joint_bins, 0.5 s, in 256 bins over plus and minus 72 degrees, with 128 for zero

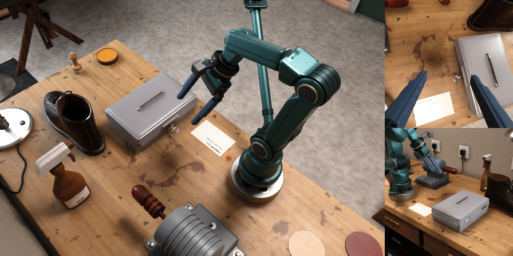R joints 47 -18 119 28 63 94, 190 -113 197, 51 7 -86, 44 -88 19, 73. Camera 191 413 815, -1 -60 -80, -100 1 1

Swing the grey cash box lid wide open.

119 145 147 127 73 104 233
